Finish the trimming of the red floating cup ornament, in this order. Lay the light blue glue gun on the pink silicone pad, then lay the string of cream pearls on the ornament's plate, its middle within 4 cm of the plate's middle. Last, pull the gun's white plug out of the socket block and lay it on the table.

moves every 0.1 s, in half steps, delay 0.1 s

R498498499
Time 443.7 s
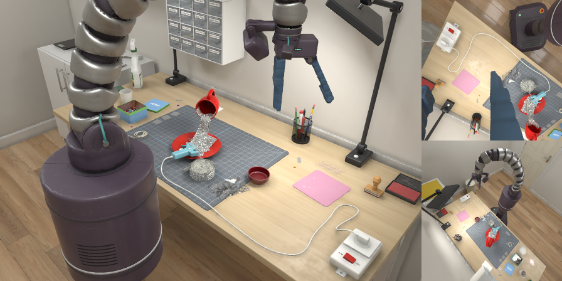C532 R545617474500600500400500499116e492521455

R492502505500502500500
R481512518500506500492
R464524536500512500500
R447536553500518500486
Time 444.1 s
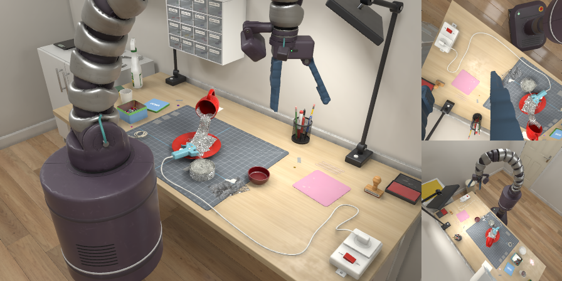C532 R541621478500600499400500504108e491521456

R439542563502522501500
R432548569502524501494
R431550573504524501500
R431550573504524501494
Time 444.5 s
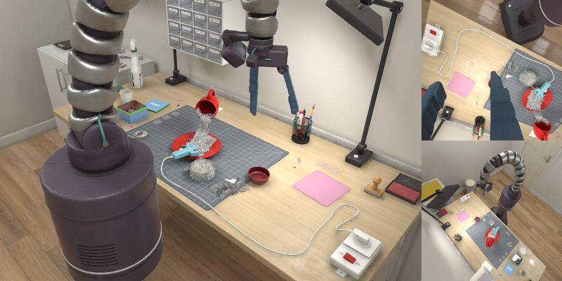C532 R528631493501600498402501521096e486522466

R431550573504524501500
R431550573504524501494
R429552572504524501500
R432550571504524499494
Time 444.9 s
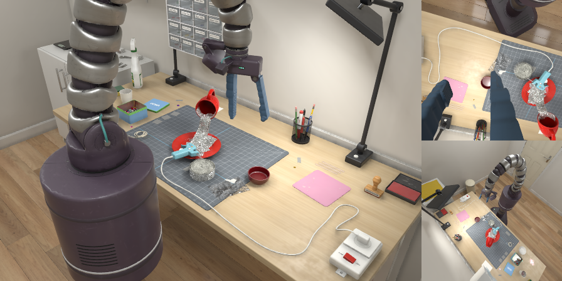C532 R516642507500600498407501536084e483523477

R430552570504524501500e471520575
R431550573504524501495e471524579
R434550572504522499500
R429550572504522499495
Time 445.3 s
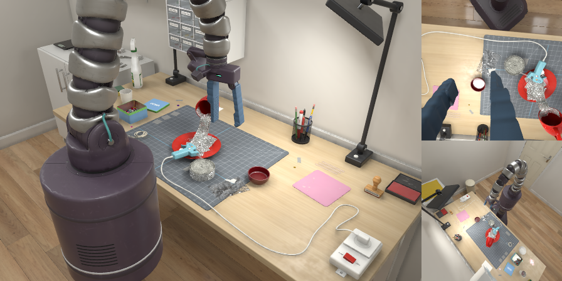C532 R500655524500600498416501554073e474530500

R432550571504522501500
R432550571504522501495
R431550573504522499500
R433548574504520499496
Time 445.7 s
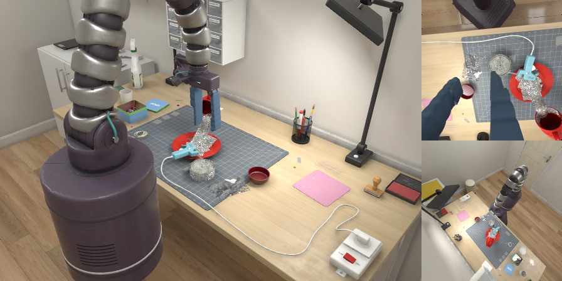C532 R486667540501600498426502567063e466537517

R431552573504520501500
R434552572506520502496
R433550574506520500500
R431550573504520499497
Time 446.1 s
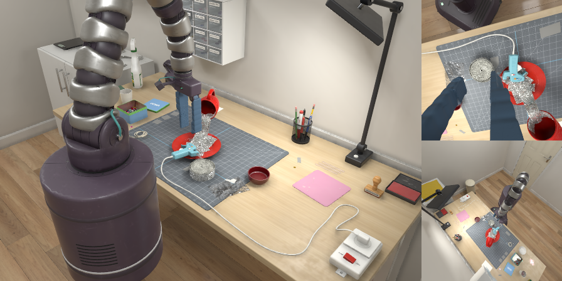C532 R471679555500600498437501577054e457547534

R432548569504518499500
R440544561504516501500
R452534551506514502500
R467522537506510502500
